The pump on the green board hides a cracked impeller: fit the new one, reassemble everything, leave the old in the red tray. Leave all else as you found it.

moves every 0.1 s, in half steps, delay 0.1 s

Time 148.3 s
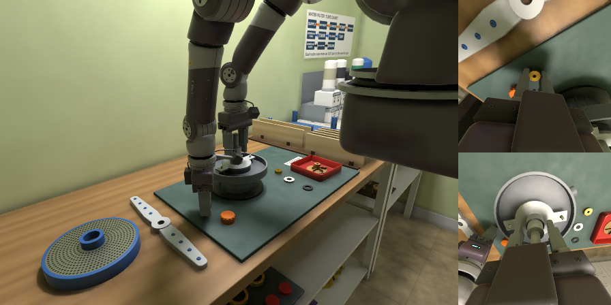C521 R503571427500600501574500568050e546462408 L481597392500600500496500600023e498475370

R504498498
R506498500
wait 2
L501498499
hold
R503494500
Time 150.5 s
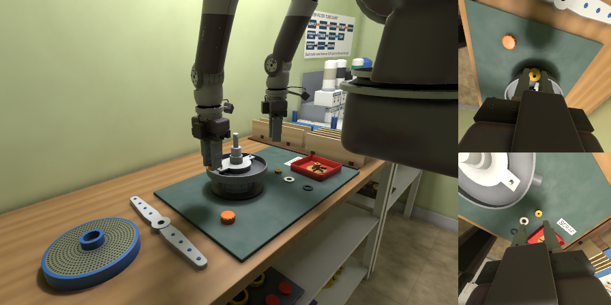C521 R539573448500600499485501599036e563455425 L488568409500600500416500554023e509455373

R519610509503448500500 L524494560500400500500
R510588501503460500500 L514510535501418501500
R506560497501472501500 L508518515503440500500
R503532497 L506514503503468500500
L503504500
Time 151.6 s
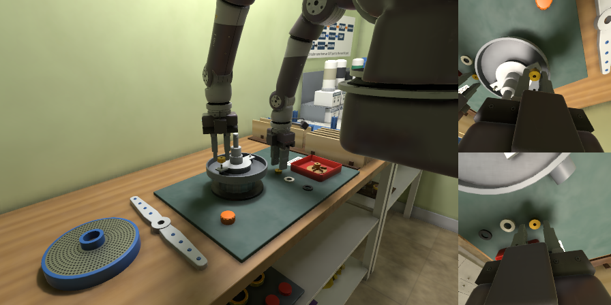C521 R541593449500600500455500589036e561472430 L492570419500600500400500493023e512460378

hold
hold
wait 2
L503500497
R501498499 L501504496
L501508496
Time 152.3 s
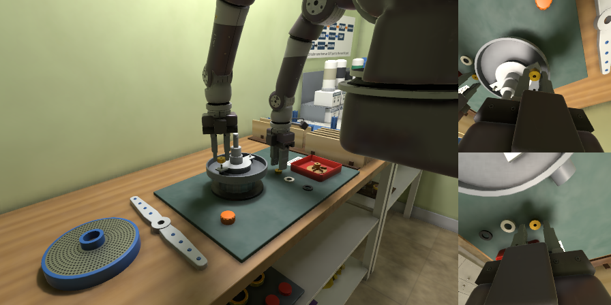C521 R541593449500600500455500589036e561472429 L491570418500600500400500493023e512460378

L501510499
L501510499
L501512499
L501516499
L500500500
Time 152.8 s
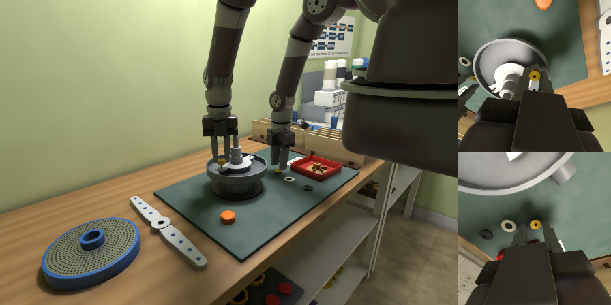C521 R541593449500600500455500589036e561472429 L491571418500600501400500493023e512461378

hold
hold
hold
hold
hold
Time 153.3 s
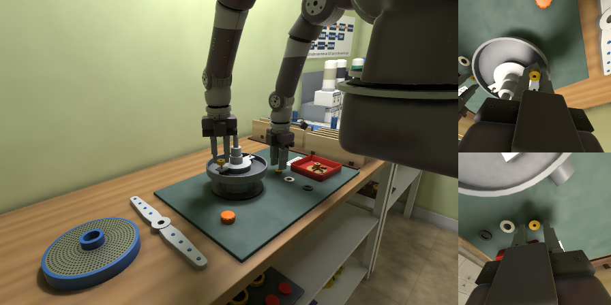C521 R541593449500600500455500589036e561472429 L491572419500600500400500493023e512461378

L501494496
L501494496
hold
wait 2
L501500499
L501504499
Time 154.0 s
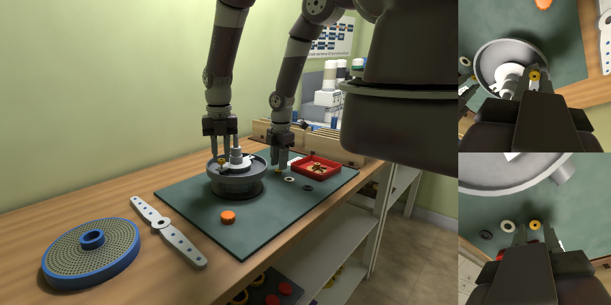C521 R541593449500600500455500589036e561472429 L491571418500600500400500493023e512461378

L501508499
L501512499
L501518499
L500500500
hold
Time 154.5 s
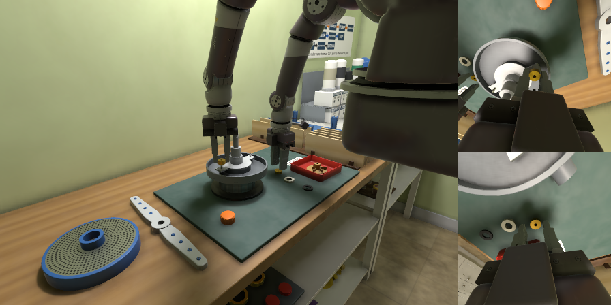C521 R541593449500600500455500589036e561472429 L491571418500600501400500493023e512461378

L500498500
hold
hold
hold
L501498496
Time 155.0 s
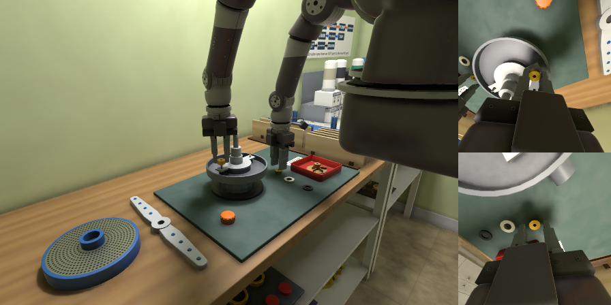C521 R541593449500600500455500589036e561472429 L491571418500600500400500493023e512461378

L500500497
L501502499
L501504499
hold
L501502499
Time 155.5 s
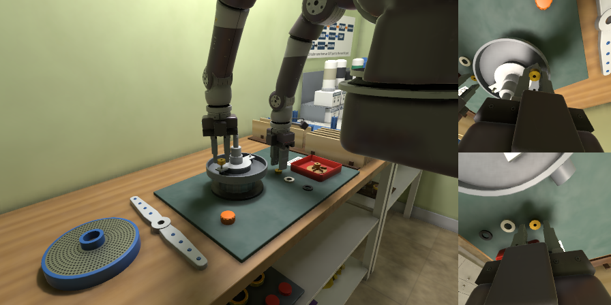C521 R541593449500600500455500589036e561472429 L491571418500600500400500493023e512461378

hold
hold
L503502497
hold
L501502496
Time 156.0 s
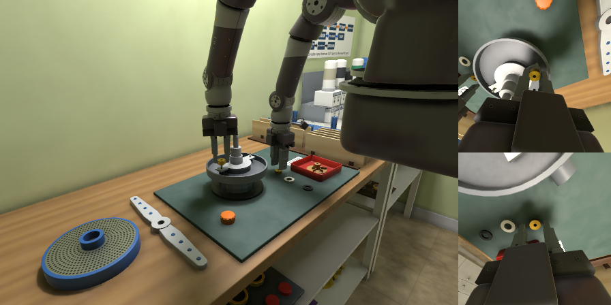C521 R541593449500600500455500589036e561472429 L491571418500600501400500493023e512461378

L500502497
L499502499
hold
hold
L500502500
L501502501
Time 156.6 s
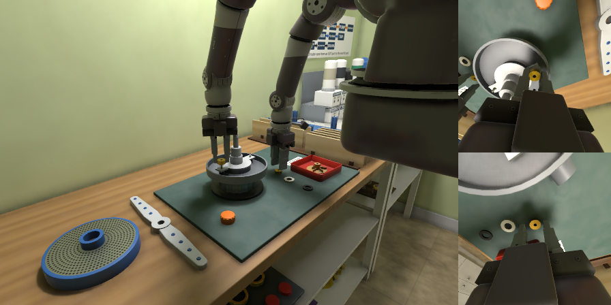C521 R541593449500600500455500589036e561472429 L491571418500600500400500493023e512461378

L503502500
hold
L501498496
L501500496
L500502497
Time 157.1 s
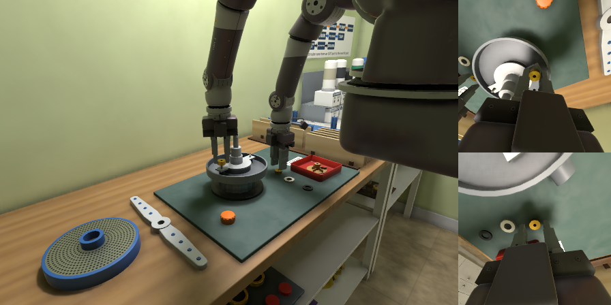C521 R541593449500600500455500589036e561472429 L491572419500600500400500493023e512462378

L501504499
L501504499
L501502499
L500502497
L501502496
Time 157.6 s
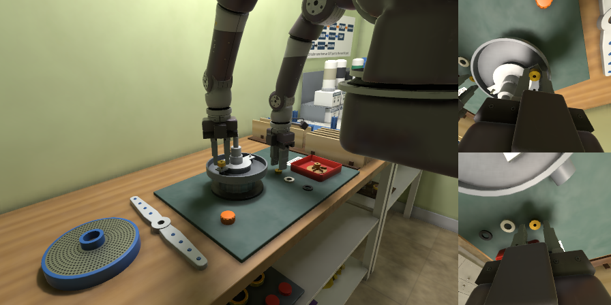C521 R541593449500600500455500589036e561472429 L491573419500600500400500493023e512463379

L501502496
L503502497
L501502499
L501504499
hold
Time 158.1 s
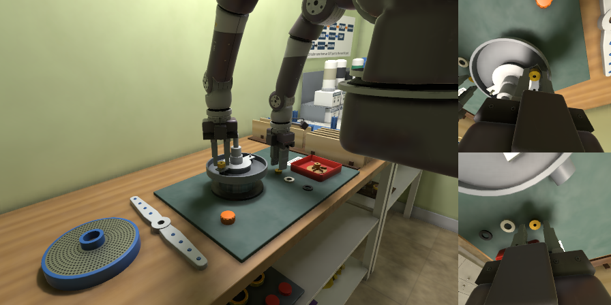C521 R541593449500600500455500589036e561472429 L491574419500600500400500493023e512463379

hold
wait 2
L501502496
hold
L501498499
hold
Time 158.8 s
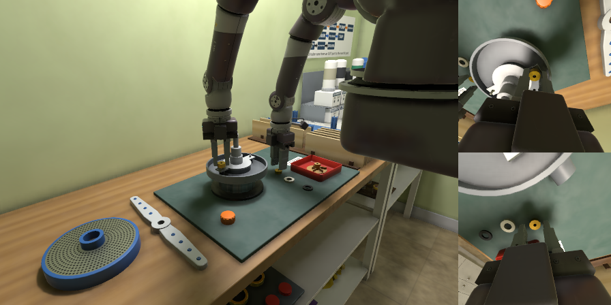C521 R541593449500600500455500589036e561472429 L491574419500600500400500493023e512463379

hold
hold
hold
L501500499500546500500
L501502499500594500500
L501502499501616499500
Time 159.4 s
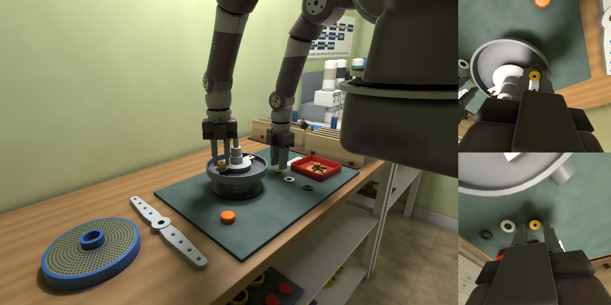C521 R541593449500600500455500589036e561472429 L491574419500600500401500514023e512463379

L501502499501618499500
L501502499500618500500
L501502499500618500500
L501502499500618500500
L500502500500618500500
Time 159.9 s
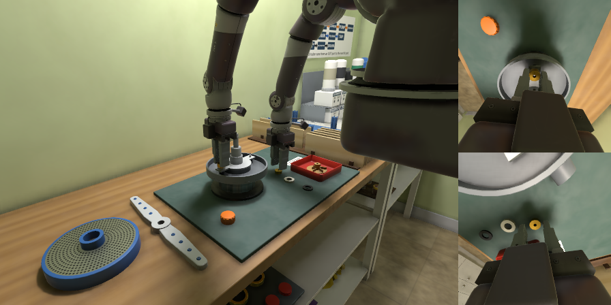C521 R541593449500600500455500589036e561472429 L491574419500600501463500593023e512463379

L500502500501620499500
L500502500501618499500
L500502500500618500500
L500502500501618501500
L500502500503620500500
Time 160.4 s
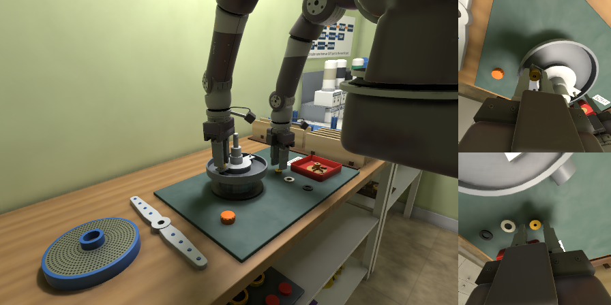C521 R541593449500600500455500589036e561472429 L491574418501600500563499578023e512463379

L500502500503620500500
L500502500501618501500
L500502500501618501500
L501502501501618499500
L501502501503618500500
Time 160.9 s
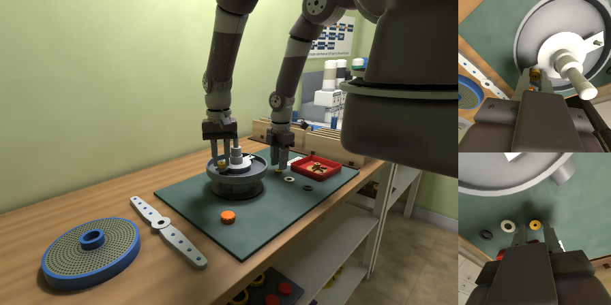C521 R541593449500600500455500589036e561472429 L491574418501600500599499483023e511463379

L501502501503618500500
L501502501503618500500
L503502500501618501500
L503502500501618501500
L503502500503618500500
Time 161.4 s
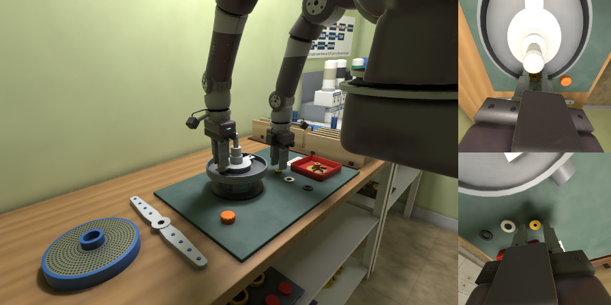C521 R541593449500600500455500589036e561472429 L491574418501600500534500406023e511463379

L503502500503618500500
L503502500503620500500
L503502500503612500510
L501502499503572500500
hold
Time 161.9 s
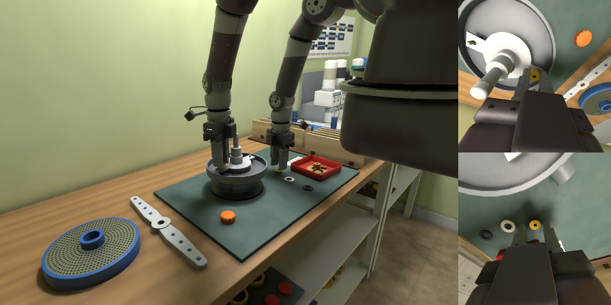C521 R541593449500600500455500589036e561472429 L491574419501600500439501421033e511464379

L501498499
L501496499500492500500
L501498499500454500500
L501498499500410500500
L501498499500386500500
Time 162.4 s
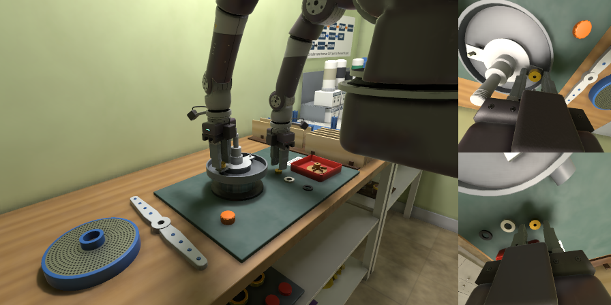C521 R541593449500600500455500589036e561472429 L491575419501600501452501412033e511464379

L500498497499382499500
L500498497499382499500
L500498497500382500500
L501498499500382500500
L503498497499382499500
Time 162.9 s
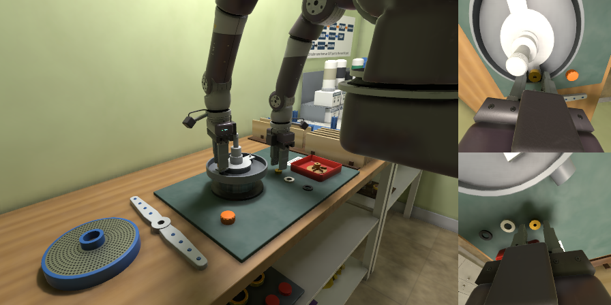C521 R541593449500600500455500589036e561472429 L491575419501600501553501415033e511463379

L501498499499382499500
L501498499499382499500
L501500499500382500500
L500500497500382500500
L500498497499382499500
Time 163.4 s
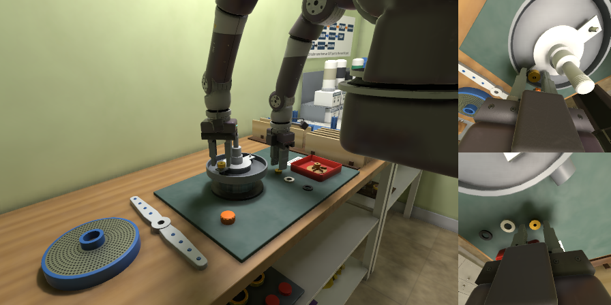C521 R541593449500600500455500589036e561472429 L491575419501600501600499504033e511464379

L501496499499382499500
L501498499499382499500
L503500497500382500500
L501498496500382500500
L503498497499382499500
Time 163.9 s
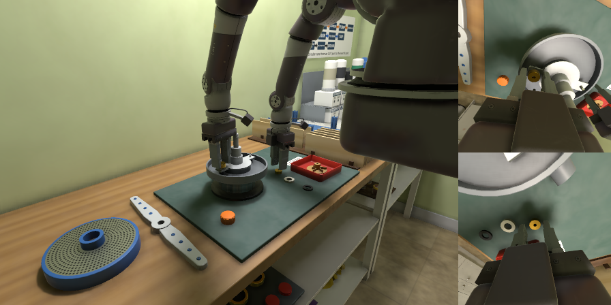C521 R541593449500600500455500589036e561472429 L491575419501600501545499589033e511463379

L501498499499382499500
L500498500500382500500
L500498497500382500500
L500498497499382499500
L501498499499382499500
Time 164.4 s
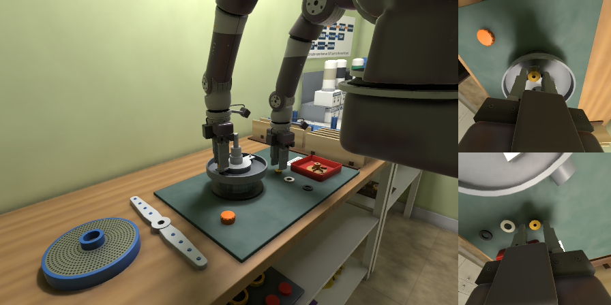C521 R541593449500600500455500589036e561472429 L491575419501600501444500583033e511463379

L501498499500382500500
L503500497500384500500
L500498497500390500482
L500498497500428500500
hold
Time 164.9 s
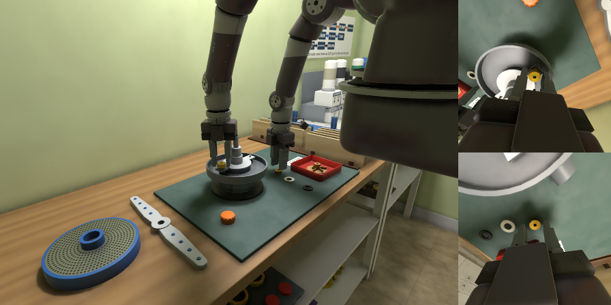C521 R541593449500600500455500589036e561472429 L491575419501600501400501498025e511463379

hold
hold
hold
L501498499500546500500
L501498499500594500500
L501498499501616501500
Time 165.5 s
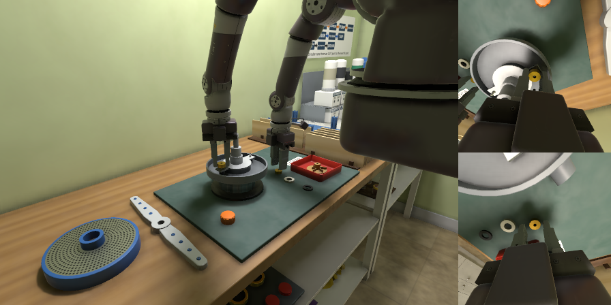C521 R541593449500600500455500589036e561472429 L491575419501600501401501514025e511464379

L501498499501618501500
L501498499501618501500
L500498497503618500500
L500498497504618501500
L500498500504618501500
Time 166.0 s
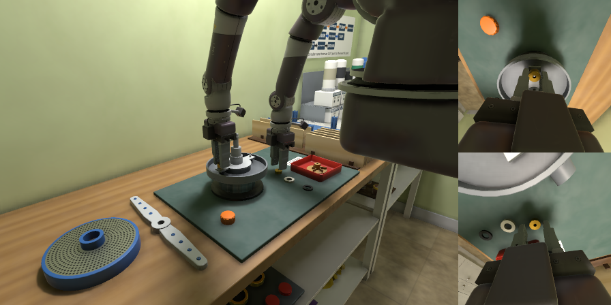C521 R541593449500600500455500589036e561472429 L492575419502600501463500593025e511464379

L500498500503618503500
L500498500503618500500
L500498500503618500500
L500498500504618501500
L500498500504618501500
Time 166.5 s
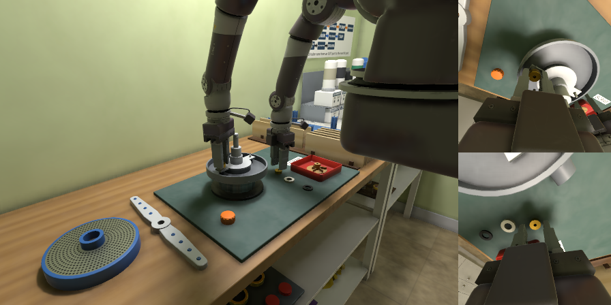C521 R541593449500600500455500589036e561472429 L491575418502600501563499578025e511464379

L500498500503618500500
L500498500503616500500
L500498500503618500500
L500498500504618501500
L501498501504618501500
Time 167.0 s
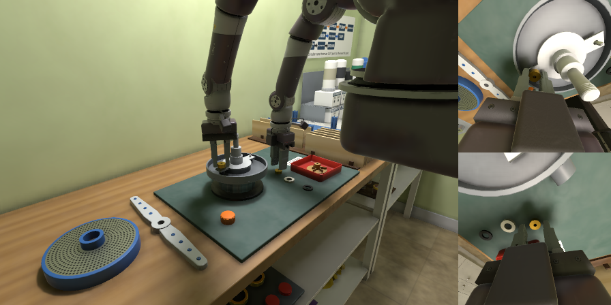C521 R541593449500600500455500589036e561472429 L491575418502600501599499483025e511464378

L501498501504618501500
L501498501504618501500
L503498500504618501500
L503498500506618503500
L503498500506618503500
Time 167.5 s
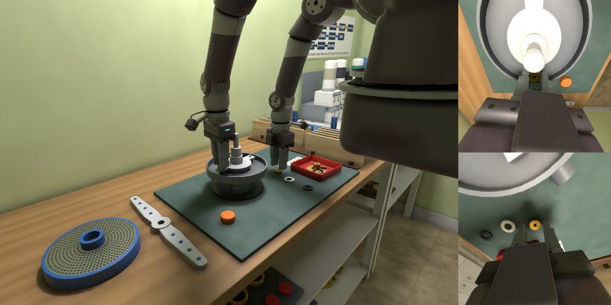C521 R541593449500600500455500589036e561472429 L491575418503600501534500406025e511464378

L503498500506618503500
L503498500504618501500
L503498500504610501510
L501498499504572501508
L501498499503520500500
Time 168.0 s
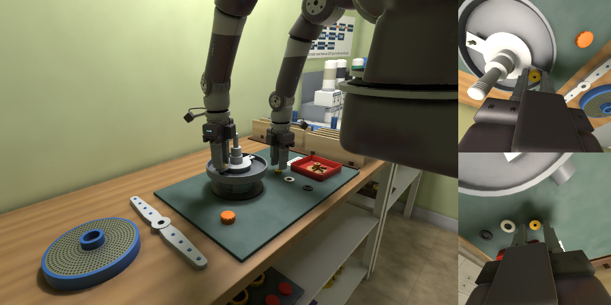C521 R541593449500600500455500589036e561472429 L491575419502600502439503421035e511464378

L500498497501458499500
L500498497499410499500
L501498499497386497500
L501498499497382497500
L501498499497382497500
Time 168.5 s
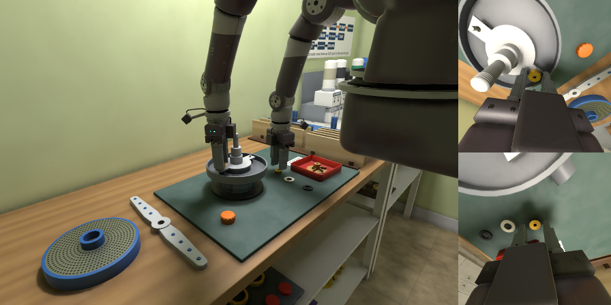C521 R541593449500600500455500589036e561472429 L491575419503600502492503400033e511464378

L503498497497382497500
L503498497497382497500
L500498497497382500500
L500498497496382499500
L501500499497382497500
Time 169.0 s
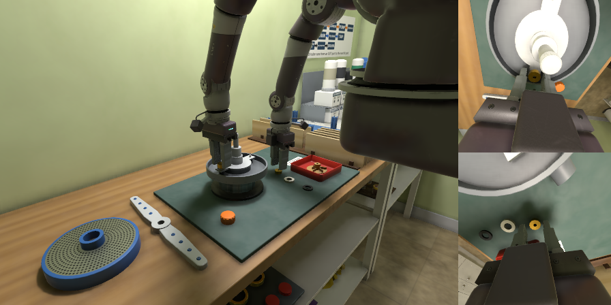C521 R541593449500600500455500589036e561472429 L491575419502600502583500445033e511464378

L501498499499382499500
L501498499499382499500
L501498499497384497500
L500498497497384497500
L500498497497382497500
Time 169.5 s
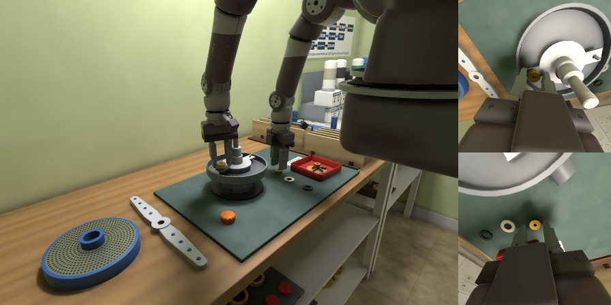C521 R541593449500600500455500589036e561472429 L491575419502600502589497545033e511464378

L501498499499382499500
L501498499499382499500
L501498499497382497500
L500498497497382497500
L501498499499382499500
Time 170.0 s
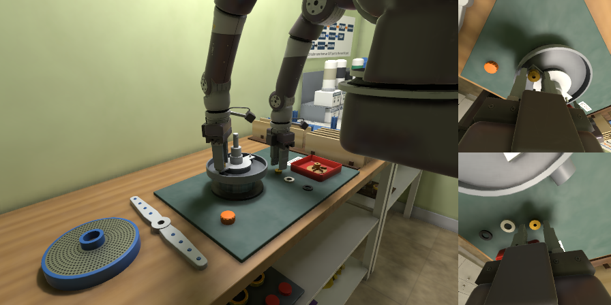C521 R541593449500600500455500589036e561472429 L491575419503600502505498600033e511464379

L503498497499382499500
L503498497497382497500
L500498497497382497500
L500498497499382499500
L501498499499382499500
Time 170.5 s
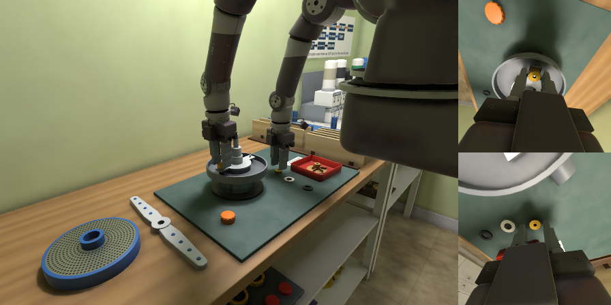C521 R541593449500600500455500589036e561472429 L491575419503600502415501553033e510463379

L501498499497392497483
L501498499499430499500
L501498499500472500500
hold
L501500499500500500500
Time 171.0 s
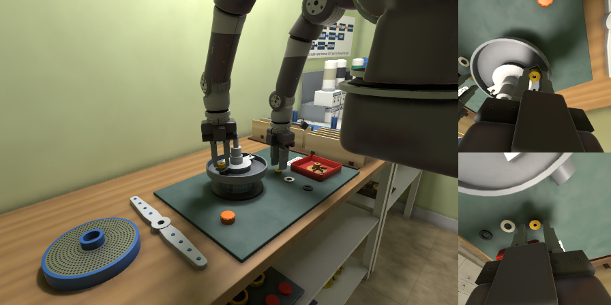C521 R541593449500600500455500589036e561472429 L491575419503600503400503492023e510463379

L501500499500500500490
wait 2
L501500499501548501500
L501500499501594501500
L501500499503616503500
L501500499503618503500
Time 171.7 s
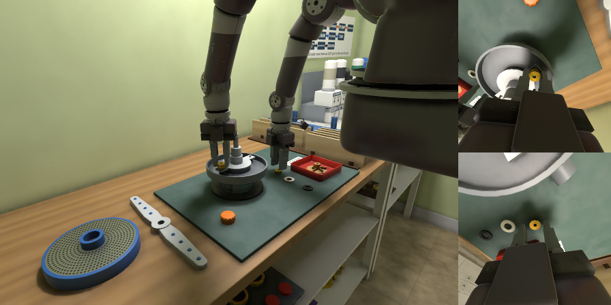C521 R541593449500600500455500589036e561472429 L491575419503600502406502534023e510463379

L501500499503618503500
L501500499503618503500
L501500499506618503500
L500498500506620503500
L500498500504618501500
